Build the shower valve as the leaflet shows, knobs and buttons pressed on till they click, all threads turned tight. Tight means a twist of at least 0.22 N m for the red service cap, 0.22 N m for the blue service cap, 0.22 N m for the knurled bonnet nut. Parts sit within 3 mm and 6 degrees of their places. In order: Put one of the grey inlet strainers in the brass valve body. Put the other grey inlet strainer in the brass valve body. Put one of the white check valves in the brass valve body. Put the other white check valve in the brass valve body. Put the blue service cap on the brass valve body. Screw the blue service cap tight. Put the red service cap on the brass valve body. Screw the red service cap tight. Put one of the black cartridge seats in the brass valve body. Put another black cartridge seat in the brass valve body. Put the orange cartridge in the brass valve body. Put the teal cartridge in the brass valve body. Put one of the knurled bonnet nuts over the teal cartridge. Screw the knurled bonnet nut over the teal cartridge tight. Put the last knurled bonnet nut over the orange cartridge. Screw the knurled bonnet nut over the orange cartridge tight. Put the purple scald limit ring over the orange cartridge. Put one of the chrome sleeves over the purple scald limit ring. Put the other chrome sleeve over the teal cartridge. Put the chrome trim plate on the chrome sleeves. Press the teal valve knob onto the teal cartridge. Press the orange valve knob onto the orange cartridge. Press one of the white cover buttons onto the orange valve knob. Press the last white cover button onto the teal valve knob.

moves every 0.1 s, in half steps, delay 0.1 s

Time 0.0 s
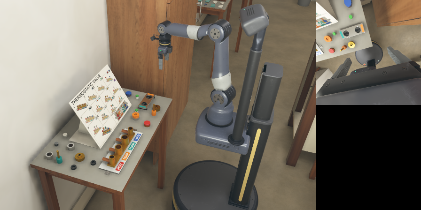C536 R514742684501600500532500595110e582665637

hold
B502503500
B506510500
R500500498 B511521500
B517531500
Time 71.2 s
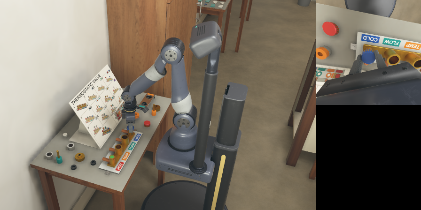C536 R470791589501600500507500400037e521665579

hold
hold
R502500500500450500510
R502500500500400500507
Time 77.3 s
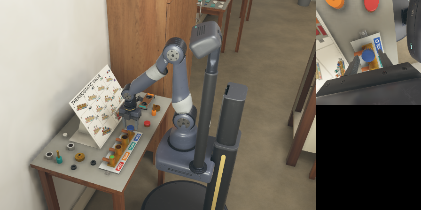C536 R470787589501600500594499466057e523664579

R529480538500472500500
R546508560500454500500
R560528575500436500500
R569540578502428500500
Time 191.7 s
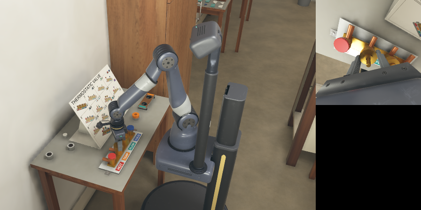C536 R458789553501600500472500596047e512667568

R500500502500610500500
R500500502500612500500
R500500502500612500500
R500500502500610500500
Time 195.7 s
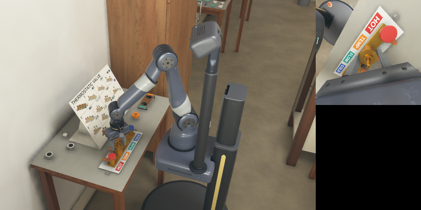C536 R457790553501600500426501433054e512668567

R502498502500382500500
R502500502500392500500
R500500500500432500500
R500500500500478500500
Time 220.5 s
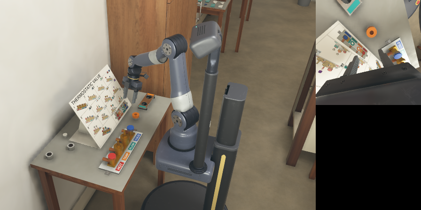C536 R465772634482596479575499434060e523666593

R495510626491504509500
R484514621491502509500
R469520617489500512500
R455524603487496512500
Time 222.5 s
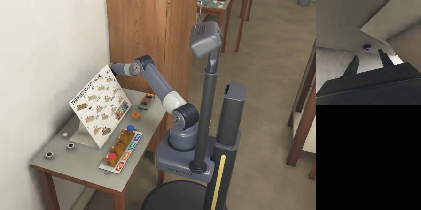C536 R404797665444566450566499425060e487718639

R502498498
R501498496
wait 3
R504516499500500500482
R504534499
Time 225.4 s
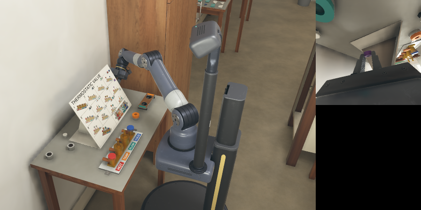C536 R440783675474574438591498459021e498711644

R600460450509450495500
R578466421510450497500
R557472396508450497500
R533480383506454497500
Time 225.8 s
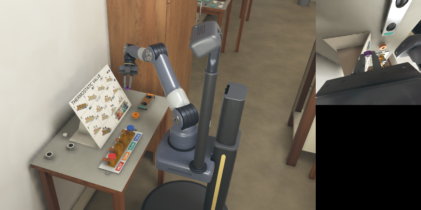C536 R461774665499579439600497494021e504696635

R514488377506456497500
R501492375504456499500
R493496374502458500500
R487498373502458500500
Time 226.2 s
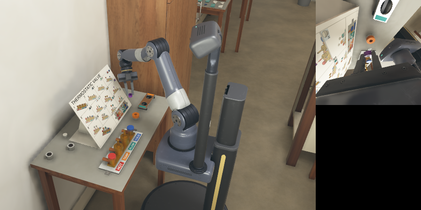C536 R466771640519581445596496527021e504682617

R481500375500458500500
R480502380500460498500
R476504382500460498500
R474506382500462500500
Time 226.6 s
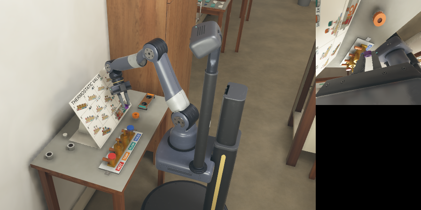C536 R463772612537582455582494557021e501676601

R472506381500462500500
R468506381500462500500
R466510381498462498500
R464512384498466498500
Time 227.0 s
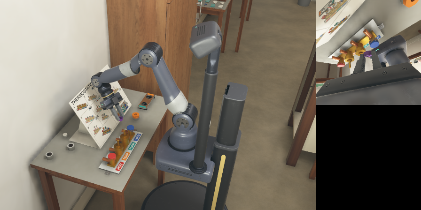C536 R457773586549582469562493578021e495676587

R461514386497468496500
R455518387495470495500
R449526394493478493500
R445534402491488491500
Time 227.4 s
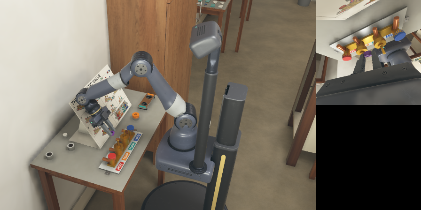C536 R448776561558579482539493592021e484682574

R440540415488496489500
R438546428488504485500
R442552443488510485500
R445562453486514486500
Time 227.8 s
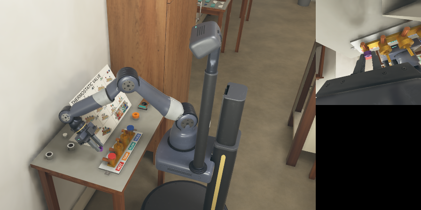C536 R435785541566572480534496594021e469698565

R457566467488514489500
R478566487
R494550499
R500522502
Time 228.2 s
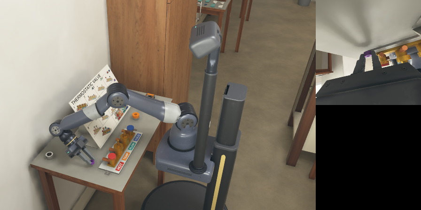C536 R427799533570565470540499591021e458717563

hold
hold
R502500502500500500521
hold
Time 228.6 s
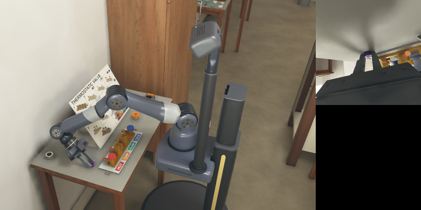C536 R427802533569565470541499591021e457719563

hold
hold
hold
R500496502
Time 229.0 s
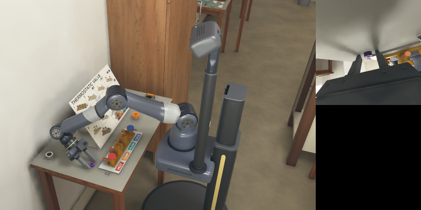C536 R427802533569565470541499591042e457719563

hold
R502498502
R504486501500500502500
R502462502503500506500
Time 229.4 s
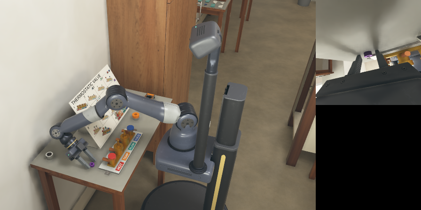C536 R427802534569565470541499591042e457719563

R502458502506496511500
R504474501509494521500
R502490502512492529500
R503498504515490534500
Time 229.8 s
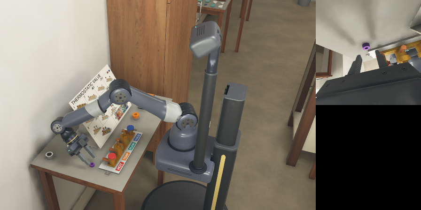C536 R427795534562575475538499592042e462710562

R502502502515488538500
R500502502513488541500
R500500502513490541500
R500500502513490541500
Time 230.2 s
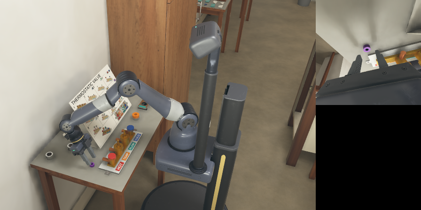C536 R427796534542590487531499595042e471697559

R500500502512488541500
R498500502509488539500
R498502500508492533500
R500508500505494526500
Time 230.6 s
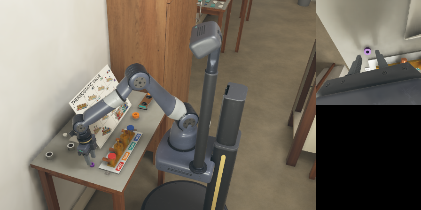C536 R426796534511599498522500597042e482686557

R500510500504496516500
hold
R502500502
hold
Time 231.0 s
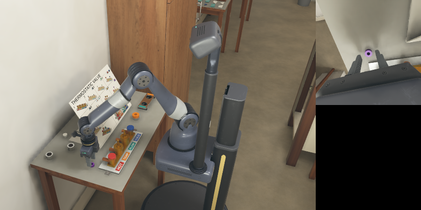C536 R426798534501600501520499598042e486684556

hold
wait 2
R503500504
hold
hold
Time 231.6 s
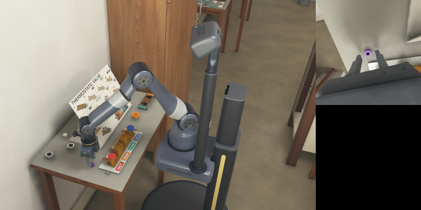C536 R426798534501600501520499598042e486684556

hold
R502512500
R502524498
R502522498
R502514500
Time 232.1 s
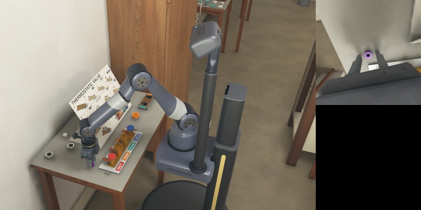C536 R426801534501600501520499598042e484685555

R502508502
hold
hold
R502498502
R502498502500500500471
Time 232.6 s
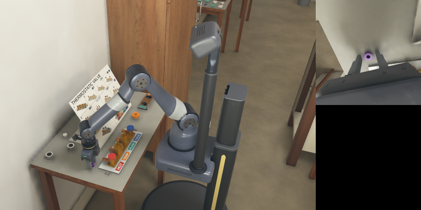C536 R426803534501600501520499598042e483686555

hold
hold
hold
hold
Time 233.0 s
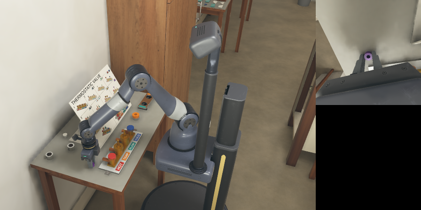C536 R426803534501600501520499598023e483686555

hold
R502494502
R504466503
R511436509
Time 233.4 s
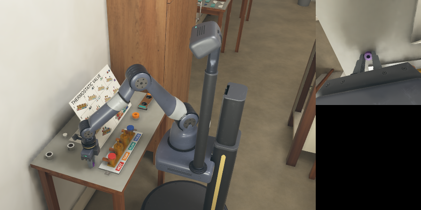C536 R426802534501600501520499598022e483686555

R531420524498504502500
R554416541500506502500
R573420549500508500500
R583430549500510498500
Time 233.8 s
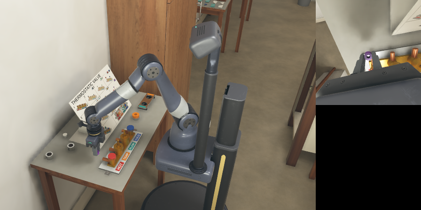C536 R434785540500600500523500597022e496676560

R587444549500510498500
R587458547502510498500
R573480537502508498500
R554498525500506498500
